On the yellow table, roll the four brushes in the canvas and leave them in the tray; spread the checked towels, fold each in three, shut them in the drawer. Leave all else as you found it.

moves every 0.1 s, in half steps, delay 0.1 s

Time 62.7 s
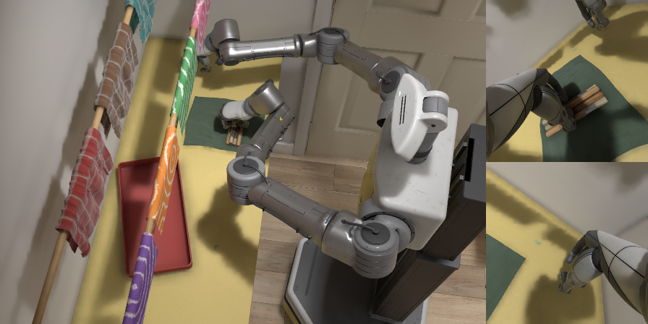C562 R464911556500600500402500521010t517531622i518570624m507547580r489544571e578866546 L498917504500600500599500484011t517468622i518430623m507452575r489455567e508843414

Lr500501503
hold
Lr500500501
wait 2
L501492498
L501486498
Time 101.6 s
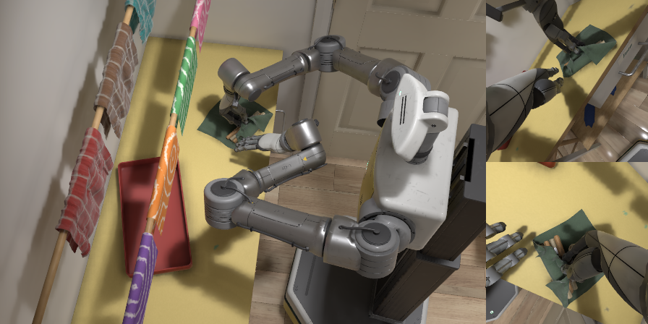C562 R506911504560579488423562515000t519551631i526562636m506557634r489555632e576871542 L526907463499599485587493451040t530395601i529344604m505335610r481344605e493834391

Rt502519491 L471496423518520506500
Rt502519491 L474500426518520506500e479494388
Rt502519490 L475502428515518505500
Rt502519490 L475502430515518505500
Rt502519490 L479502439513516503500
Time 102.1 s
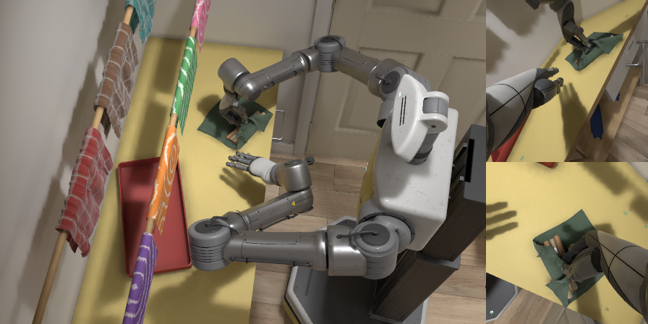C562 R506911504560579488423562515000t519551631i526562636m506557634r489555632e576871542 L518906444492600501576507436040t530395601i529344604m505335610r481344605e486832363

Rt502519490 L484504450511512504500e504496415
Rt502519490 L491502471e502494450
Rt502519490 L497502488502502500500
Rt502519490
R502498500t502519490 L502500500
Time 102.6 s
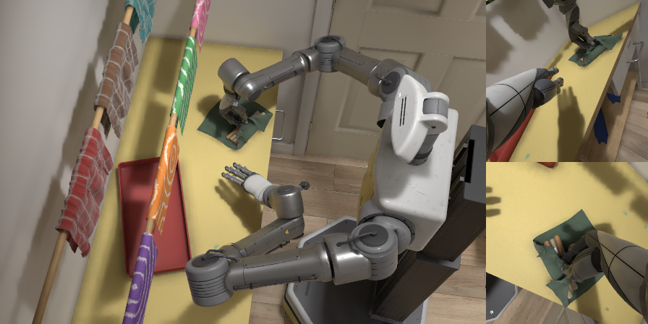C562 R506911504560579488423562515000t519551631i526562636m506557634r489555632e576871542 L514907434490599510570514430040t530395601i529344604m505335610r481344605e487832344

Rt502519490
Rt502519490
Rt502519490
Rt502519490 L502498500
Rt502519491
Rt502519491
Rt502519490
Rt502519490
R501496498500502502500t502519490
R503492497501504506500t502519490e506494507
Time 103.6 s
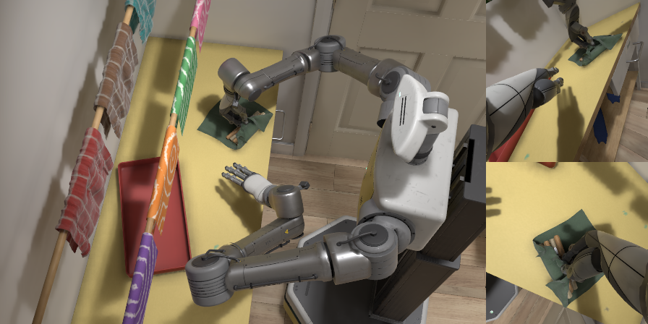C562 R506911504560579488423562515000t519551631i526562636m506557634r489555632e576871542 L515907434491599510570514430040t530395601i529344604m505335610r481344605e487832344

R507488496503506512500t502519490e512484516
R511482495506508517500t502519490e520480524 L502498500
R513478493507510521500t502519490e527488520
R515478492506510523500t502519490
R515480492506510523500t502519490
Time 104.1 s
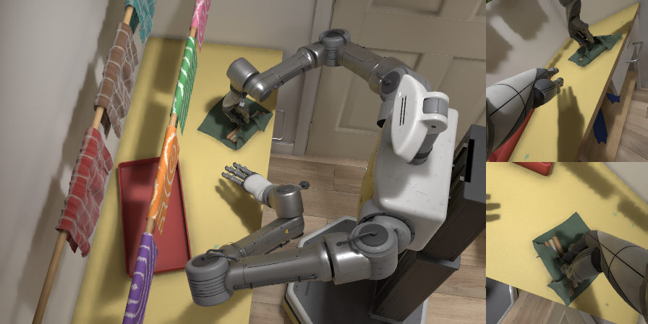C562 R508908503550586488417552522000t519551631i526562636m506557634r489555632e580868546 L515907435491599510570514430040t530395601i529344604m505335610r481344605e487832345

R517482492505510521500t502519490
R515484492506510523500t502519490
R515486492508510523500t502519490
R518490490509508522500t502519490
R518490490511508522500t502519490
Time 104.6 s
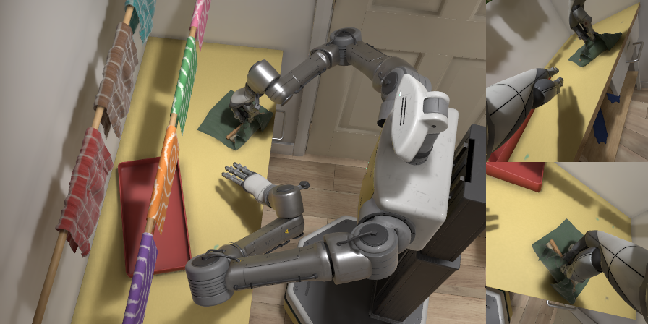C562 R510904501530595489411532532000t519551631i526562635m506556634r489555632e589870548 L515907435491599510570514430040t530395601i529344604m505335610r481344605e487832345

R518490490509508522500t502519491
R518490490509506522500t502519491
R518492490509506522500t502519490
R518492490511506522500t502519490
R520496489511508522500t502519490
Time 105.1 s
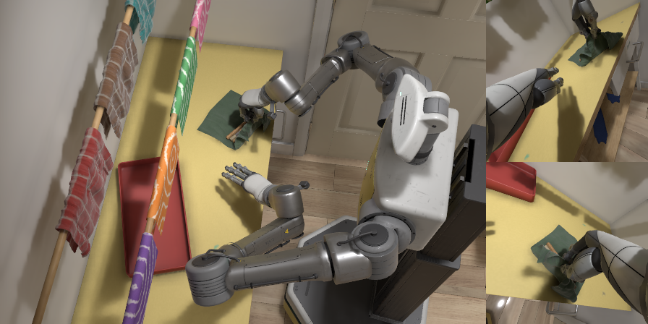C562 R514902500509600497409510540000t519551632i525562635m506556634r489555632e597874548 L515907435491599510570514430040t530395601i529344604m505335610r481344605e487832345

R520496489509508522500t502519490e528536481
R520496489509506520500t502520490e530536478
R516498490508504517500t502520491e523524484
R511498493505504513500t502520491
R507500494t502519490
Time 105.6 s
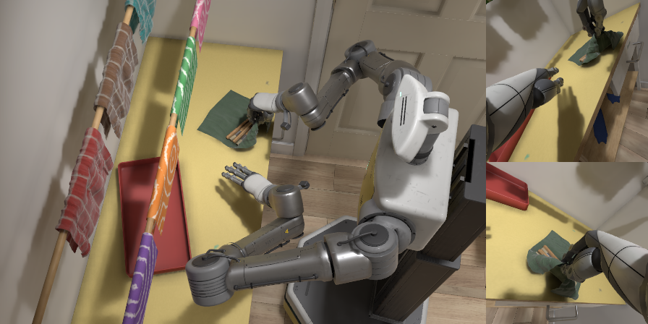C562 R517901498490599505411489545000t519551632i525562635m506556634r489555632e604881544 L515907435491599510570514430040t530395601i529344604m505335610r481344605e487832345

Rt502519490
Rt502519490
Rt502519490
Rt502519490
Rt502519490
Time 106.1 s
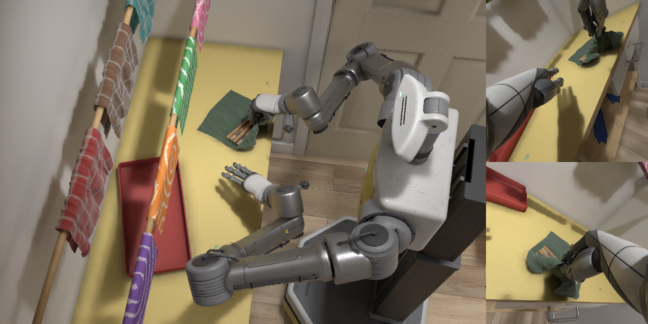C562 R518901497488599506412486546000t519551632i525562636m506557634r489555632e606882543 L515907435491599510570514430040t530395601i529344604m505335610r481344605e487832345

Rt502519490i497483493
Rt502519490
Rt502519490
Rt502519490
R501496498t502519490
Rt502519490
Rt502519490
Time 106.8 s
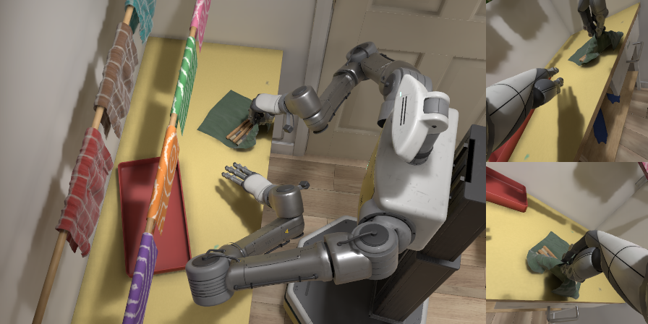C562 R518901497488599506412486546000t519551631i526561635m506557634r489555632e606882543 L515907435491599510570514430040t530395601i529344604m505335610r481344605e487832345

Rt502519490
Rt502519490
Rt502519490
Rt502519490 L490500500498504500500
Rt502519491 L476498504496510501500
Rt502519491 L459498510492516502500
Rt502519490 L444498513488522503500e494438499
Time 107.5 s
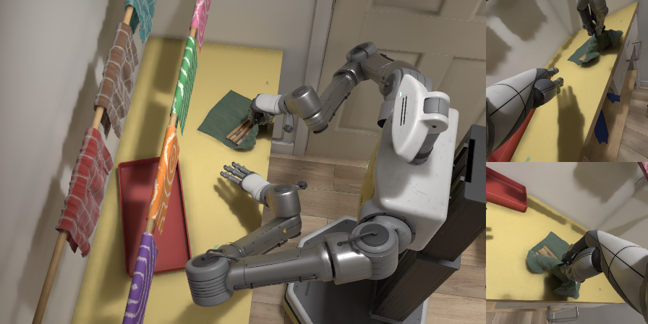C562 R518901497488599506412486546000t519551631i526561635m506556634r489555632e605882543 L512907435491599509567513427040t530395601i529344604m505335610r481344605e487830344

Rt502519490 L438498517487526505500e494434508
Rt502519490e496500501 L439496521489528505500e496440511
Rt502519490 L443498522488526503500
Rt502519490 L445496521486526503500
Rt502519490 L452500524486526503500
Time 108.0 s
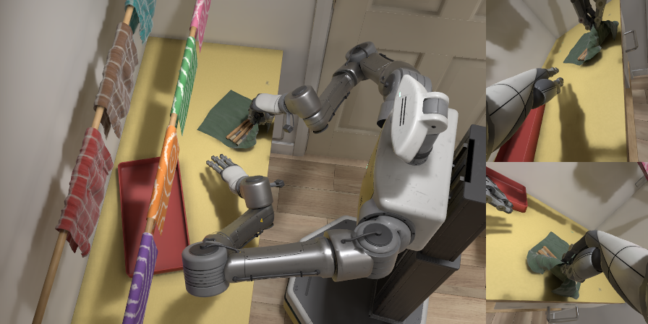C562 R518901497488599506412486546000t519551631i526561635m506557634r489555632e605882543 L497907440488599500549505413040t530395601i529344604m505335610r481344605e485815346

Rt502519490 L457498527489526505500
Rt502519490 L463500525489526505500
Rt502519490 L467500524488526503500e504454552
Rt502519490 L474500527486526503500e506454560
Rt502519491 L480498527486526503500e509456566
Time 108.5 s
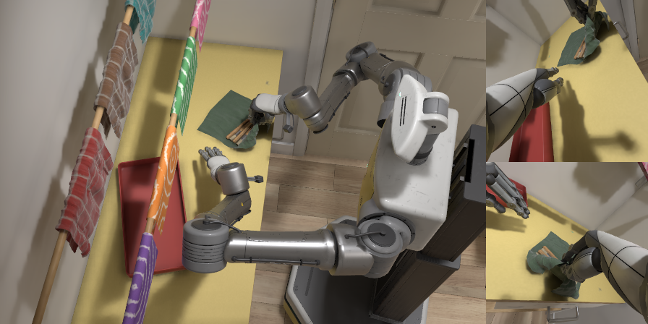C562 R518901497488599506412486546000t519551631i526561635m506556634r489555632e605882543 L486908446484598491527495404040t530395601i529344604m505335610r481344605e486803357

Rt502519491 L486498526487526505500e512460567
Rt502519490 L491500525489526505500
Rt502519490 L496502528490522502500
Rt502519490 L503502530494514501500
Rt502519490 L506504535496506501500
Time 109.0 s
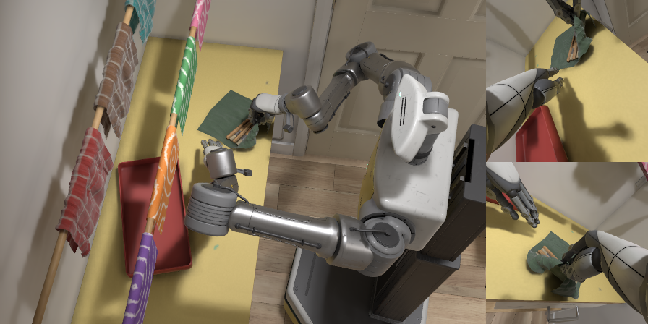C562 R518901497488599506412486546000t519551632i526561635m506557634r489555632e605882543 L482908453479596484504484401040t530395601i529344604m505335610r481344605e489793374

Rt502519490 L510508543
Rt502519490 L512512549
Rt502519490 L512514549
Rt502519490 L510516543
Rt502519490 L510516535
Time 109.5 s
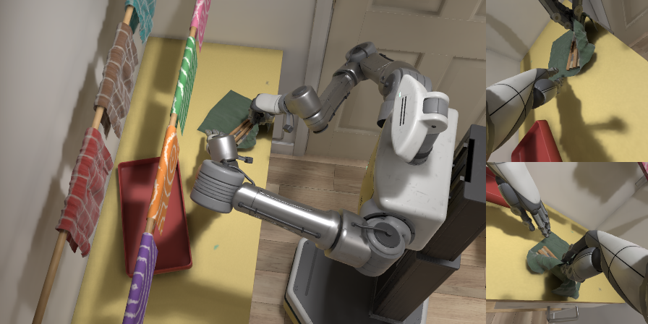C562 R518901497488599506412486546000t519551631i526561635m506556634r489555632e605882543 L483911465478596482502482402040t530395601i529344604m505335610r481344605e492795387

Rt502519490 L507514521
Rt502519491 L504514509
Rt502519491 L502514501
Rt502519490 L501514498
Rt502519490 L499514496
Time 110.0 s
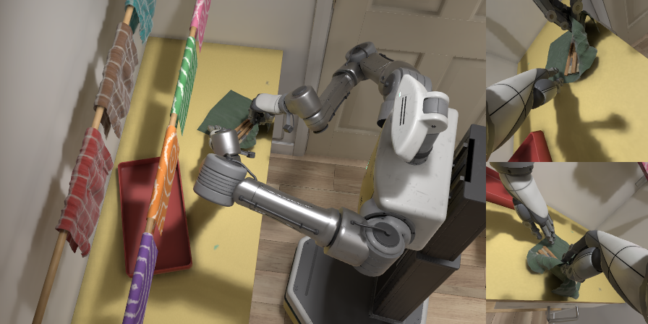C562 R518901497488599506412486546000t519551632i526561635m506557634r489555632e605882543 L485916471478596483502482402040t530395601i529344604m505335610r481344605e493800392

Rt502519490 L501516498
Rt502519490 L501514498
Rt502519490 L501510498
Rt502519490 L501504498
Rt502519490
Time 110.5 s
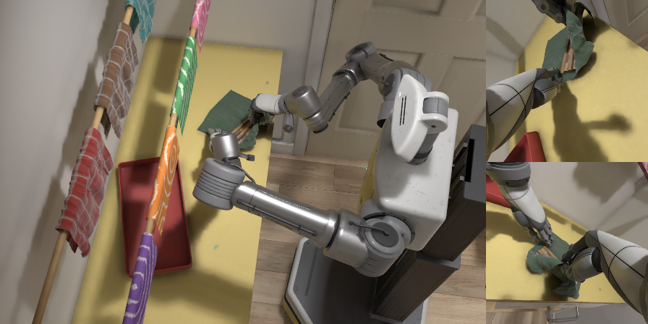C562 R518901497488599506412486546000t519551631i526561635m506556634r489555632e605882543 L485920470478596483502483402040t530395601i529344604m505335610r481344605e492804392

Rt502519490
Rt502519490
Rt502519491
Rt502519491
Rt502519490
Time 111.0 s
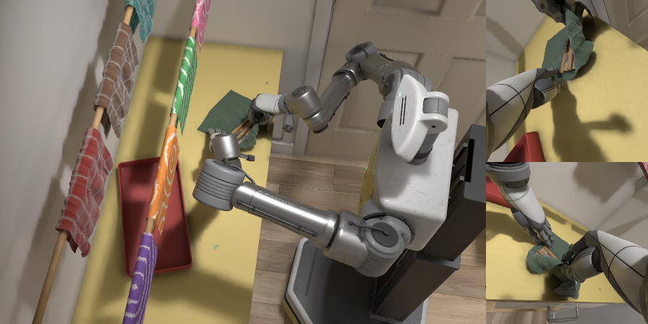C562 R518901497488599506412486546000t519551631i526561635m506556634r489555632e605882543 L485920470478596483502483402040t530395601i529344604m505334610r481344605e492804392

Rt502519490 L501500498
Rt502519490 L501502498
R506500499503498503500t502519490 L507504494500496500500
R510500500504496507500t502519490 L516502488500490500500
R516502498504494509500t502519490 L521500487500486500500e500500502
R516500498503492512500t502519490e545504498 L523500486498486500500m501502502e500500502
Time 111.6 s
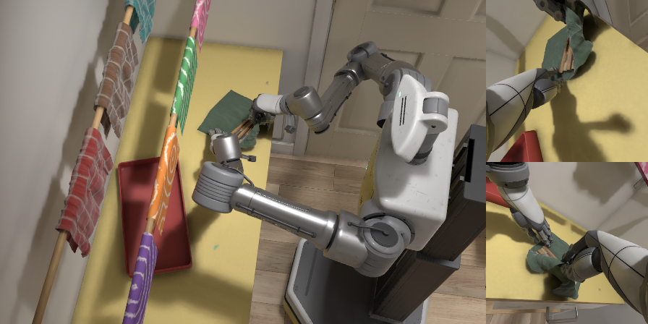C562 R519901497485599507412484544000t519551631i526561635m506556634r489555632e607882544 L486920470478596483505483402041t530395601i529344604m504333609r481344605e491806390

R516500498503492512500t502519490e552518486 L523500486498486500500e500502502
R516502500503492512500t502519490e557530470 L525500486500486500500m501502502
R516502500504492509500t502520490e557532470 L525498486500486500500
R516502500504494509500t502520491e555526472 L524498488498486500500m501502503
R516502500505494511500t502520490e551512482 L522500489498486500500m501502503
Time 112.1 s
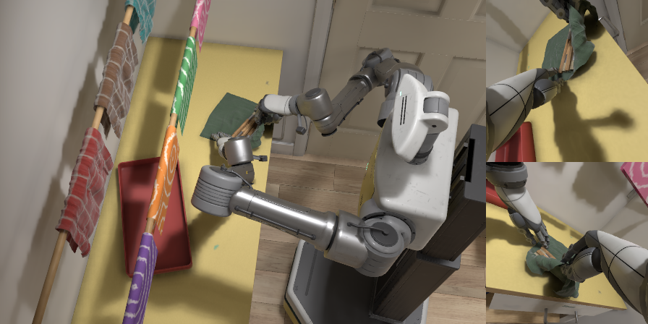C562 R522902498476597508411474537000t519551631i526561635m506556634r489555632e621887539 L492920467481596481518484403040t530395601i529344604m504334609r481344605e491806389

R516502500503494512500t502519490 L524500490498486500500
R516504500503492512500t502519490 L526500490500486500500
R516504498503492512500t502519490 L526500490500486498500
R516504498505494511500t502519490 L524500490498486499500m501503503
R515504501505494511500t502519490 L525500492498486500500
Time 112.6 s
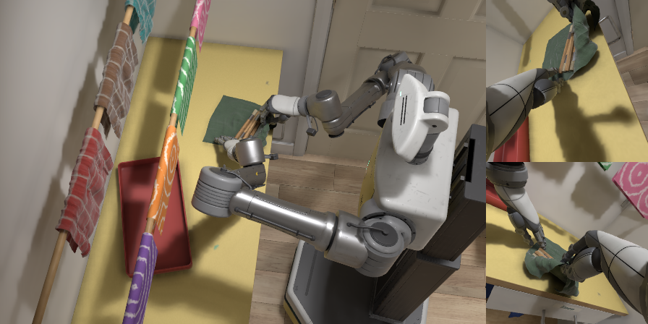C562 R526903498466594509412465531000t519551632i526561635m506557634r489555632e634887537 L498920464483596478530484406040t530395601i529344604m505334610r481344605e490808389

R515504501502492510500t502519490 L525500494498486500500
R516504500502492510500t502519490 L527500493498486500500
R516504500503494512500t502519490 L527500493498486499500
R516506500505494511500t502520490 L525500494498486499500m502502502e506500517
R515506501505492511500t502520490 L525500494498486499500e506500517
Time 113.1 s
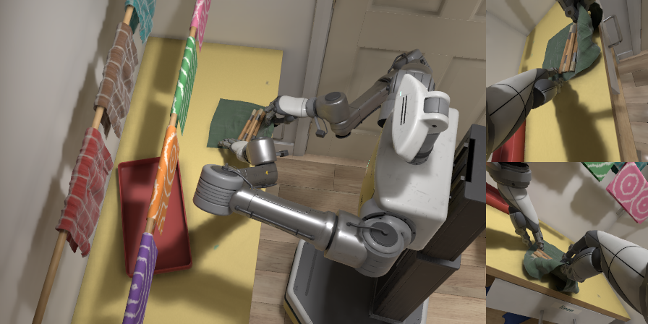C562 R529904499457590510414456524000t519551632i526561635m506557634r489555632e645883537 L504920463486596476542484411040t530395601i529344604m504334610r481344605e491810391

R514506499502492510500t502520490 L526502496498486500500e507502519
R516506500502494510500t502520490 L526502496500486500500e509506520
R516506500503494512500t502520490 L526500496500486498500i501500500m501503503e509506519
R516506500505492511500t502520490 L526500498498486499500
R516508498504492509500t502520490 L526500498498488499500i500499498
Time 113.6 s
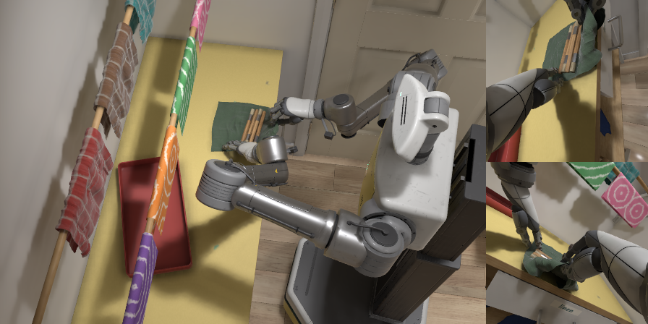C562 R533906500448585510417447518000t519551632i526561635m506557634r489555632e656881534 L511920462490596475554484417040t530395601i529344604m505334610r481344605e493811395

R510506500502496508500t502520490 L520500497498490500500m501502503
R504502499501498504500t502520490 L510500498i499500500
Rt502520490 L503500497498500499500i500501500
Rt502520490 Li501499498
R501498498t502520490 Li501499498m501503503
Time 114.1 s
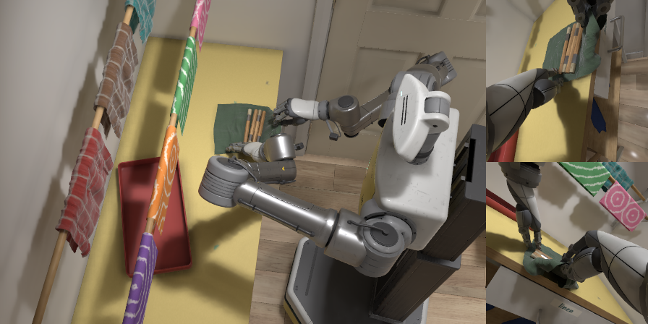C562 R534907500443582509419443513000t519551632i526561635m506557634r489555632e661880532 L515920462491596474560484421040t530395601i528346606m505334610r481344605e494812398

Rt502520490
Rt502520490 Li501498497
Rt502520490 Li502498496
Rt502520490 Li502498496
Rt502520490 Li502497495m500502503
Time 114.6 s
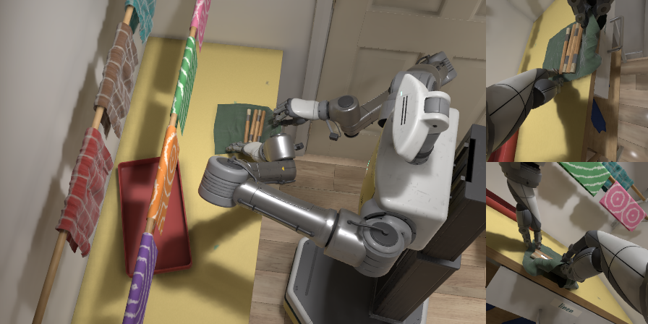C562 R535907500443582509419443513000t519551632i526561635m506557634r489555632e661880531 L515920462491596474559484421039t530395601i528346607m505335610r481344605e494812398

Rt502520490 Li502497494
R505498497501500504500t502520490e505500497 Li502495491
R510500498500500508500t502520490 L502502500i501495492
R514502497501500512500t502520490 L504502499i500498497
R518504496502500516500t502520490 L506500499i499499499
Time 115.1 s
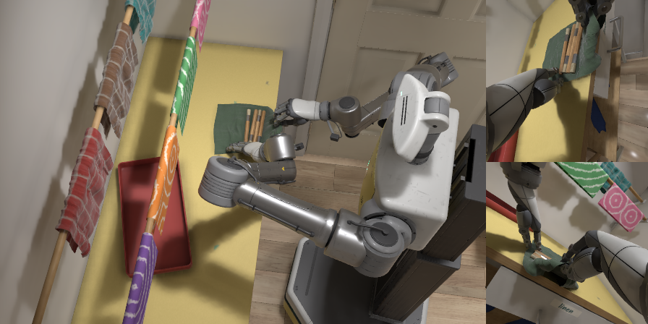C562 R535907499441580509421440513000t519551632i526561635m506557634r489555632e663880530 L515920462491596474559484421041t530395601i530344603m504334610r481344605e494812398

R519504493502500518500t502520490 L507500496m503503503
R521508493504500518500t502520490 L507500496m503503503
R519504493505500521500t502520490e545522413 L507500496
R519510495503500520500t502520490e540518416 L508500498m503503503
R520518497502500516500t502520490e527504457 L506500499
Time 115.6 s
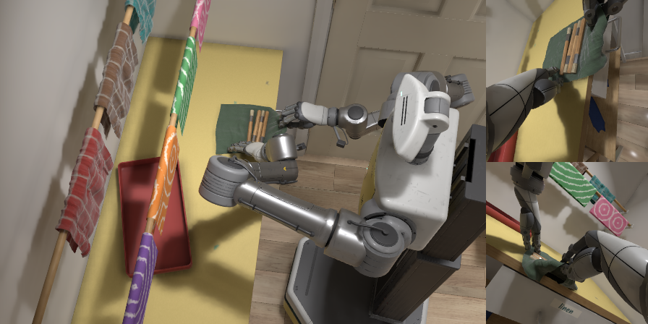C562 R539908499429570512431428511000t519551632i526561635m506556634r489555632e676885512 L516920462491596474559484421041t530395601i529343602m504334610r481344605e494812398

R520520497504500516500t502520490e512488505 L506500499
R516516498504500518500t502520490e499478539 L506500499
R516514496502498518500t502520490e489476550 L508500498
R513510495502498516500t502520490 L507502496
R511506493501498512500t502520490
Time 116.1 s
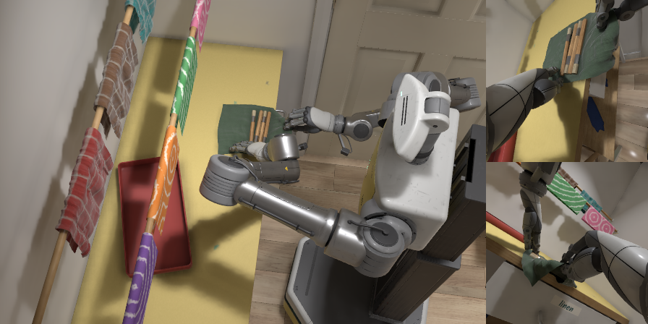C562 R543912498419558514443418510000t519551632i526561635m506556634r489555632e679882511 L518920462491596474560484421041t530395601i529343602m505334610r481344605e494812399

R505502495t502520490
Rt502520490 L501500498
Rt502520490
Rt502520490
Rt502520490 Lm502504504
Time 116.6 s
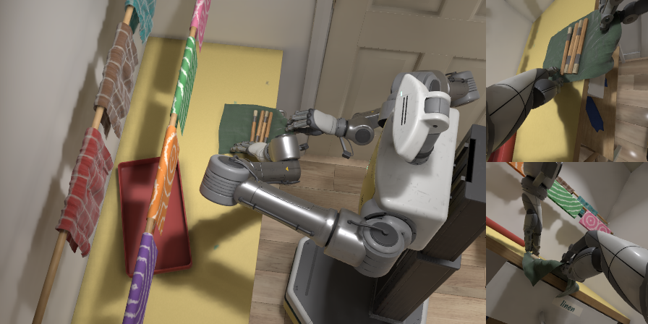C562 R544913498416553514448415509000t519551632i526561635m506556634r489555632e678881514 L518920462491596474560484421041t530395601i529343602m505334609r481344605e494813399

Rt502520490
Rt502520490
Rt502520490
Rt502520490 Lm502503504
Rt502520490
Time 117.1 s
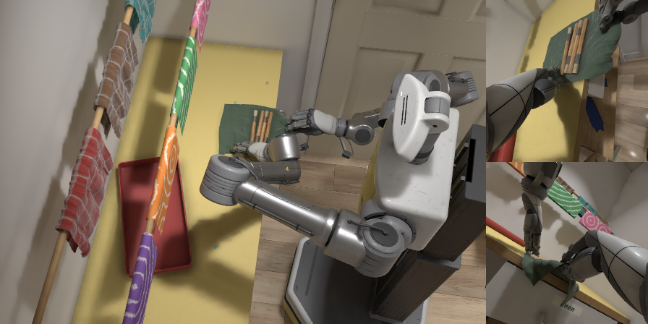C562 R544913498416553513447415509000t519551632i526561635m506556634r489555632e678881515 L518920462491596474559484421041t530395601i529343602m505334610r481344605e494812399

Rt502520490 Lm502504505
Rt502520490
R502502500t502520490
R500508498499500496500t502520490
R498514499500500492500t502520490
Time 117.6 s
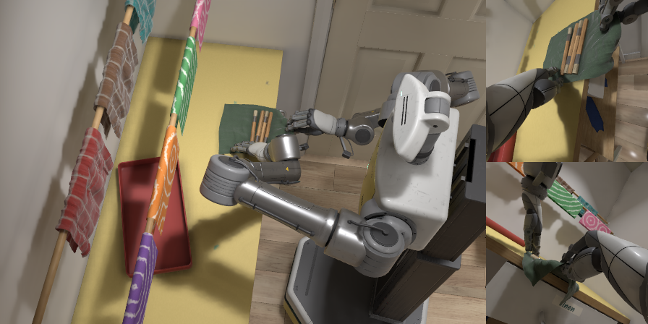C562 R545913498416553513447415509000t519551632i526561635m506556634r489555632e678881515 L518920462491596474559484421041t530395601i529343602m505334610r481344605e494812399

R496516499499500488500t502520490
R496520499499500488500t502520490
R498520499497500488500t502520490
R498516499498500490500t502520490
R498512499498500492500t502520490
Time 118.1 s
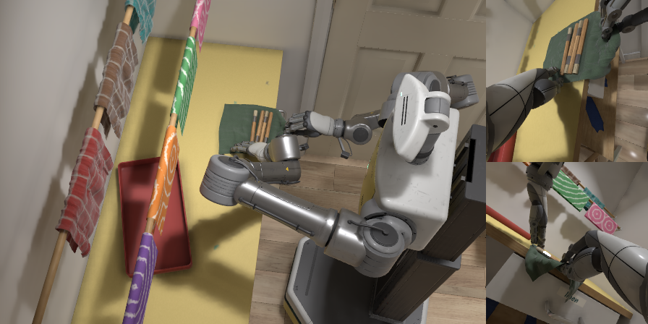C562 R544919498422561513440421510000t519551632i526561635m506556634r489555632e677883512 L518920462491596474559484421041t530395601i529343602m505334610r481344605e494813399

Rt502520490 Lm502503504
Rt502520490
Rt502520490
Rt502520490
Rt502519491 Lm502503503
R501498498501500498500t500509495i497491496m500502499r499506501 Lm502503502
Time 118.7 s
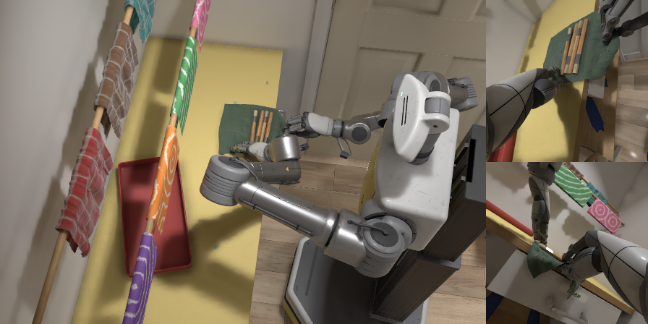C562 R543920498424564512437423511000t519551632i526561635m506556634r489555632e677884511 L518920462491596474560484421041t530395601i529343602m505334611r481344605e494813399

R503498497501500496500t497487501i498508499m501515501r500512500
Rt495470502i500520500m501524501r500524501
Rt494466503i499522501r500519500
Rt496477502i500516501m500514501r500511499
Ri499506500r500508499 Lm501504504
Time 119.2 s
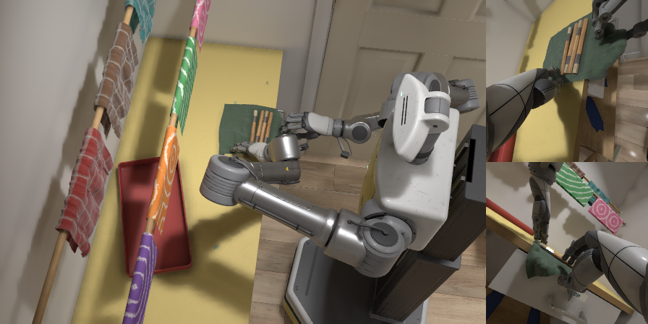C562 R544920498425565512436424510041t514522634i525581636m507579635r489578632e678884509 L518920462491596474559484421041t530395601i529343602m505334609r481344605e494813399

Rt500498500
R501498498500500498500m500501500
R506496499499500496500 Lm501503504
R512494499498500492500
R516494498498500490500 Lm501503505
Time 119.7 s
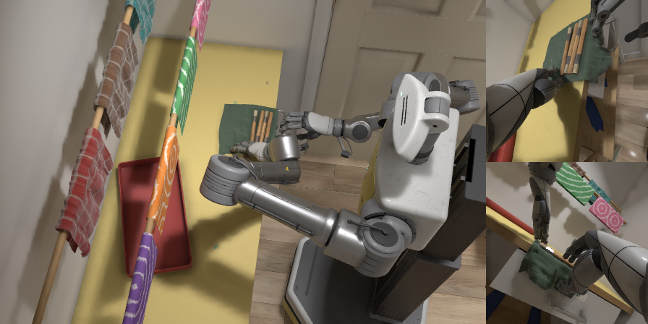C562 R544920498427567512434426511050t513518634i524584636m507584636r489584631e679884508 L518920462491596474559484421041t530395601i529343602m505334610r481344605e494812399

R518492496500500490500e524506445
R513488495499500488500e524530383
R514482497496500484500e515548320 Lm502503503
R518474500498500482500e490550295 Lm502502502
R520470499498500484500e470536332 Lm502503502
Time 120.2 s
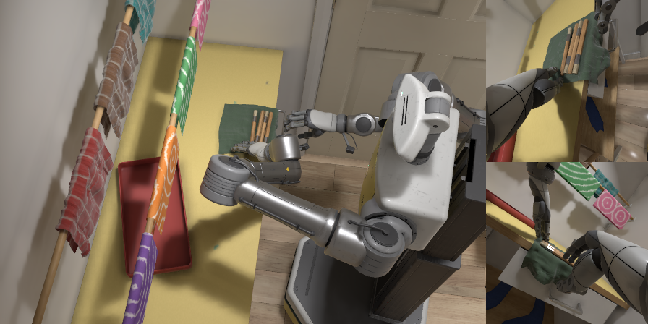C562 R548918498435576510425434512050t513518634i524584636m507584636r489584631e684889484 L518920462491596474559484421041t530395601i529343602m505334610r481344605e494813399

R518476500498500484500e473520404 Lm501504504
R513482501497500488500e484510461
R506490501e493504489
R504496499500500498500e497502497
Re498502500
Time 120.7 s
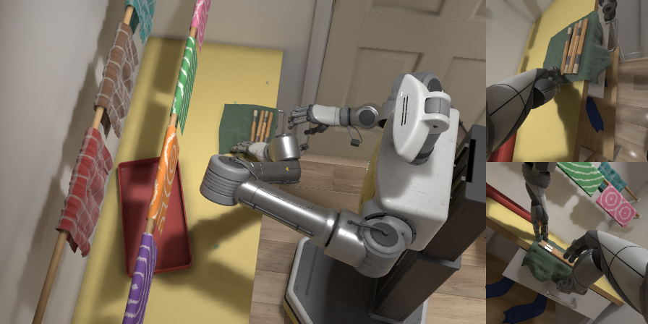C562 R552913498443582509420442513050t513518634i524584636m507584636r489584631e680894461 L518920462491596474559484421041t530395601i529343602m504334610r481344605e494812399

hold
hold
L501494498
L499488496
L499480496
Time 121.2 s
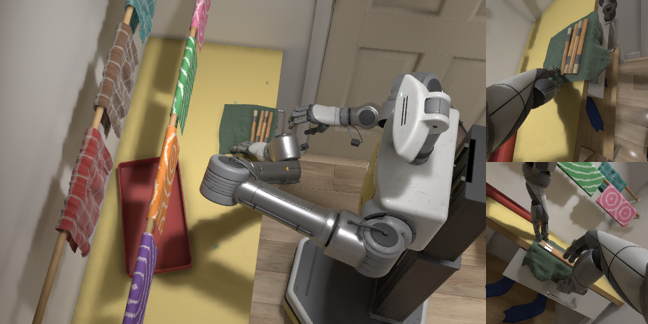C562 R552913498443582509419442513050t513518634i524584636m507584636r489584631e680894461 L519920462491596474559484421040t530395601i529343602m505336612r481344605e494812399

L498476499m501500500
L498478500500502500500m499497497
L496482501500504500500
L487488505500514500500
L479494513500522500500e499482494
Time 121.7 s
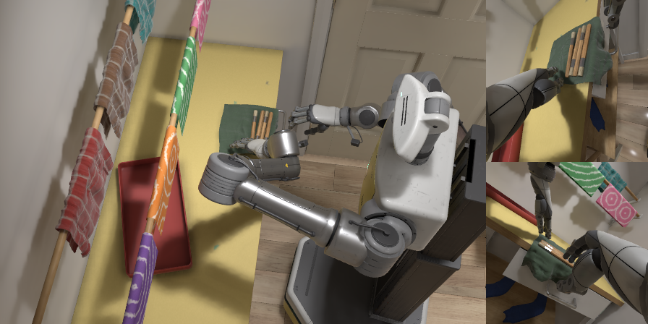C562 R552913498443582509419442513050t513518634i524584636m507584636r489584631e680894461 L517915462491596473557483420041t530395601i529343602m505335611r481344605e494808398

L466498522500528500500
L458498531500528500500
L453496534502528500500
L455496533502528500500
L460496530502528500500
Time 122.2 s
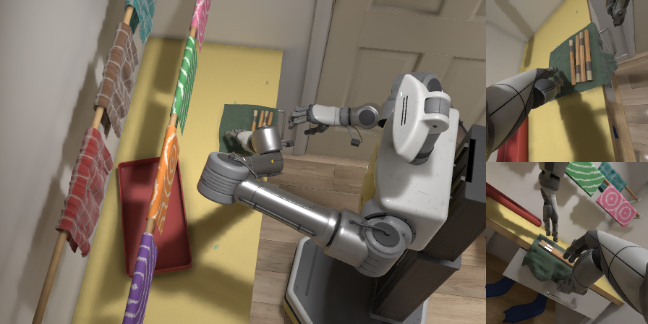C562 R552913498443582509419442513050t513518634i524584636m507584636r489584631e680894461 L507915470485596476536483408041t530395601i529343602m505335611r481344605e494805397

L469498524502528500500e503490503
L480498513502522501500e503492503
L493500504500514502500e500500500
L500506498500506500500
L501512498
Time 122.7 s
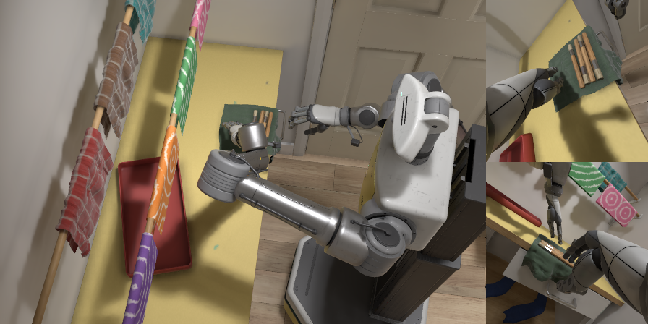C562 R552913498443582509419442513050t513518634i524584636m507584636r489584631e680894461 L501915475480596479517483403041t530395601i529343602m505335611r481344605e494803397

L501518498
L501522498
L501518498
L501514498
hold
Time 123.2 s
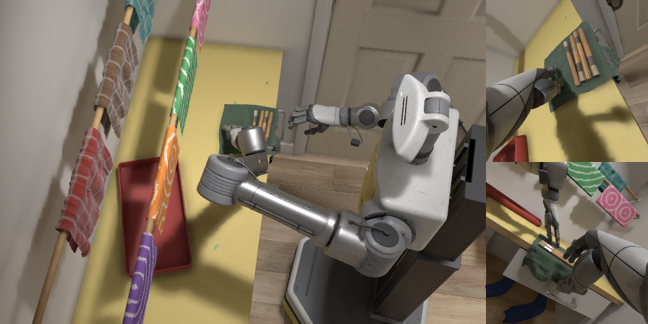C562 R552913498443582509419442513050t513518634i524584636m507584636r489584631e680894461 L501920474481596479517483403041t530395601i529343602m505335611r481344605e494808397

hold
L500500498m501501501
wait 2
Lm501502502
hold
L498500499
L494500499500502500500
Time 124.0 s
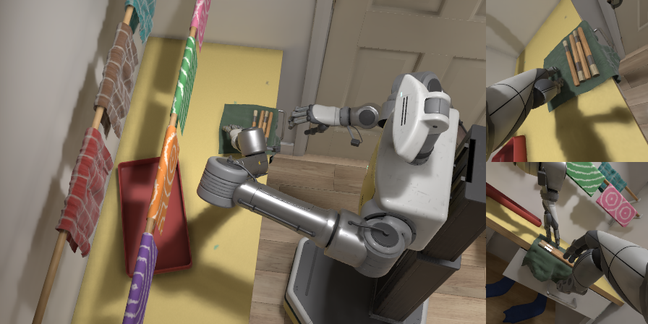C562 R552913498443582509419442513050t513518634i524584636m507584636r489584631e680894461 L501920475481596480517483403041t530395601i529343602m504334609r481344605e493809396

L490500500
L484500502498504500500m500502502
L482500502
L482498502498502500500m499502503
L482498500500502500500m499503504
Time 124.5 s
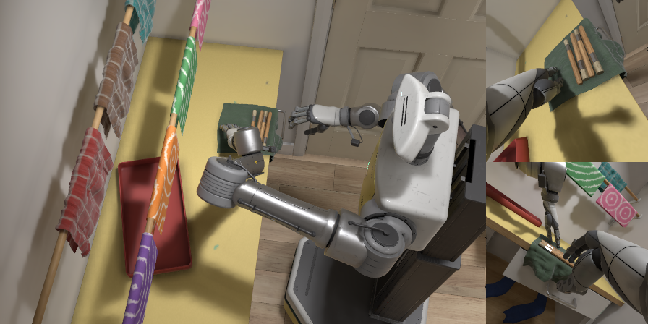C562 R552913498443582509419442513050t513518634i524584636m507584636r489584631e680894461 L498920475480596481515484402041t530395601i529343602m506334609r481344605e493809396

L482500500500502500500
L482500502498502499500
L482500502498504499500m498502502
L482500502e507488513
Re498502500 L482500500498502500500
